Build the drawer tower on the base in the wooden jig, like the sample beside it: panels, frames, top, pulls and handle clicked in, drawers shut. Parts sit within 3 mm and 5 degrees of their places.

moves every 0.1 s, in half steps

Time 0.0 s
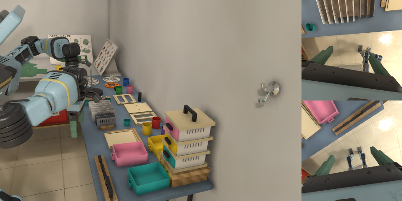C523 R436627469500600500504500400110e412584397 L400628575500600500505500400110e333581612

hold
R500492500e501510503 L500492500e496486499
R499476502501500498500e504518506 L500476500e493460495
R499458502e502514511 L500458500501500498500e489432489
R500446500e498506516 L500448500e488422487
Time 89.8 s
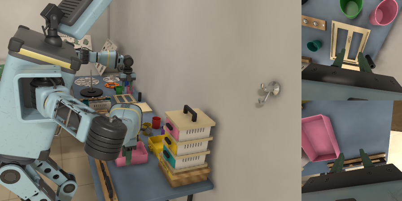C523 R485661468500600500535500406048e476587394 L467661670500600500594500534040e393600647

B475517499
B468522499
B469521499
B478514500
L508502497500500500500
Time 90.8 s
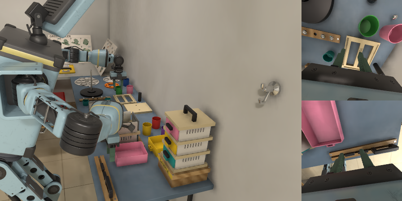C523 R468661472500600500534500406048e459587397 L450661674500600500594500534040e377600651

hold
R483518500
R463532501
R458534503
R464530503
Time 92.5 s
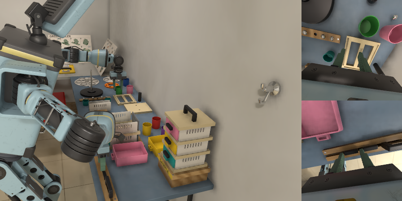C523 R458675472501600500534500406048e460594399 L450661674500600500594500534040e377600651

R500520500
R500508500
hold
hold
R500500500500500500460
R500500500500500500460
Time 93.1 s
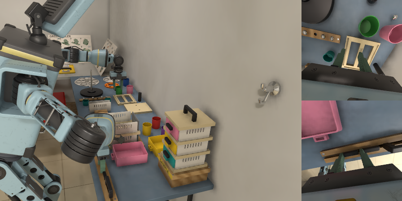C523 R458677472501600500534500406044e460595400 L450661674500600500594500534040e377600651

R500500500500500500460
R499500502500500500490
R499500502500500500490
R500500500500500500490
hold
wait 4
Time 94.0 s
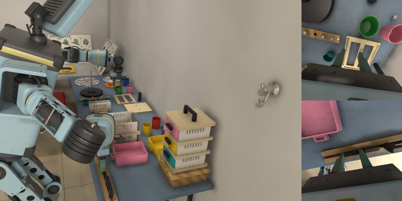C523 R458677472501600500534500406043e460595400 L450661674500600500594500534040e377600651

R500486500
R502468501
R510448508e504474501
R521440517
R541452533499498502500
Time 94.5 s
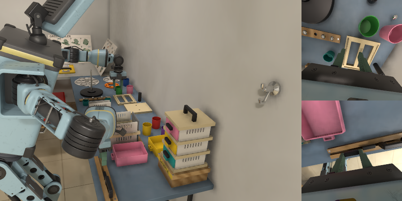C523 R461667474501600500534500406043e461590400 L450661674500600500594500534040e377600651

R558472548
R571486560
R576492564e543494562
R578496565e540492567
R580496565501500498500e536496568
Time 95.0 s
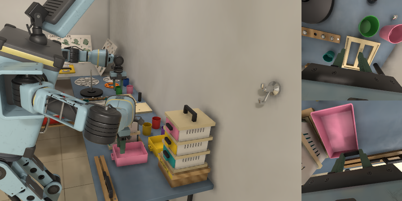C523 R477662487499600500535500406043e472588415 L450661674500600500594500534040e377600651

R580496565e532500568
R578498565e528502571
R579498563e525502574
R579496563e521502573
R570496557e516504569
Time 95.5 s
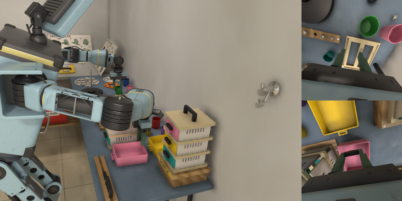C523 R501661506499600500535500406043e479589435 L450661674500600500594500534040e377600651

R557500548e511504560
R534508528
R516516513
R506514502
R503506499
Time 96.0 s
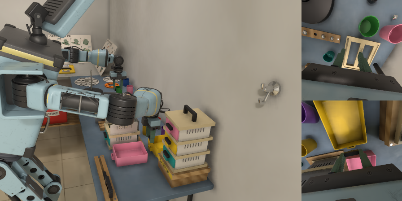C523 R510663514500600500535500406043e481590444 L450661674500600500594500534040e377600651

R500502500
hold
hold
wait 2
R500510500500498500500
R499522502500496500500
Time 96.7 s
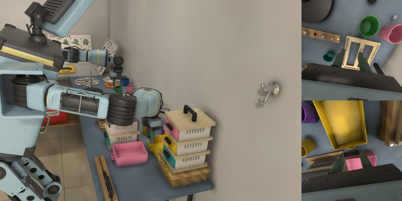C523 R510664514500600500536500407043e481591444 L450661674500600500594500534040e377600651

R499528502
R499524502
R502520501
R504516501
R502514501
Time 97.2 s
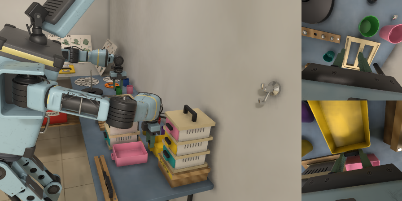C523 R510670514500600500537500407043e481594446 L450661674500600500594500534040e377600651

R500516500
R500524500
R500528500
R501520498
hold
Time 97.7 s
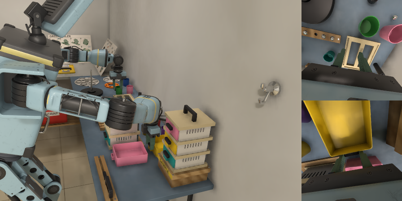C523 R510673514501600501537501407043e480596447 L450661674501600500594500534040e377600651

hold
hold
R499502497
R501480498
R500440500e504464491
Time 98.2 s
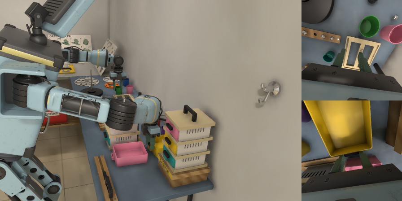C523 R510672514500600500537500407043e481596446 L450662674500600500594500534040e377600651

R500404500e504446489
R496390500e501444486
R489390502e501446487
R471398504e499450487
R448410506e497456486
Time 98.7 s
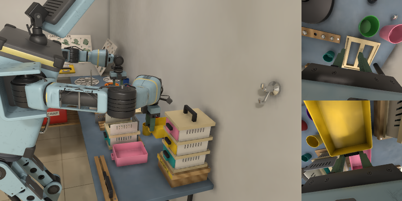C523 R507645514500600501537501407043e481582442 L450662674500600500594500534040e377600651

R425432510e496466488
R406458511500502500500e496476488
R394480513e499486497
R392496514e500492504
R390504513e502496518
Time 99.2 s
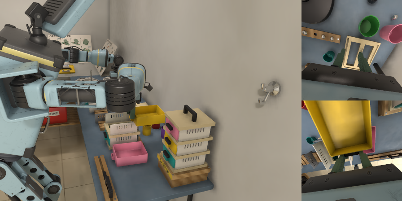C523 R485634517501600501536500407043e480575441 L450662674500600500594500534040e377600651

R392502514e502494522
R392502514e504494529
R399502512499502502500
R425502510
R455500506
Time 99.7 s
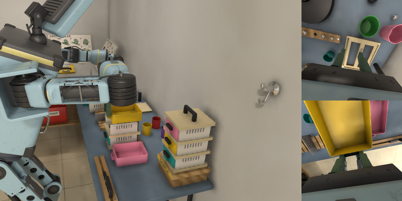C523 R455635521500600500535500406043e481574449 L450661674500600500594500534040e377600651

R477500504
R489502502502500501500
hold
R500500500
hold
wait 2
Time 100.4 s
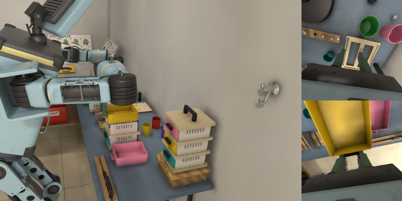C523 R452635522500600501535501406043e481574451 L450661674500600500594500534040e377600651

R496504511501500498500
R492508521501500496500
R490514520502500494500
R492522516
R495538507
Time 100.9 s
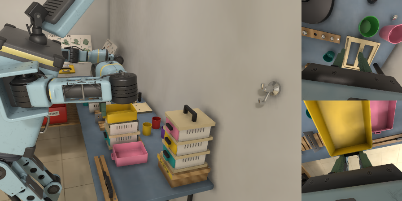C523 R450638526503600502535501406043e482576456 L450661674500600500594500534040e377600651

R499550502
R500556500499502502500e502526505
R502556501
R504540501499500502500
R506522502
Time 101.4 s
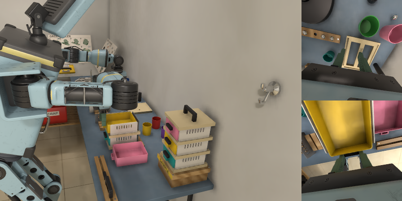C523 R450652526501600501534501406043e482583457 L450661674500600500594500534040e377600651

R507510503
R507504503499500502500
R506500502
hold
hold
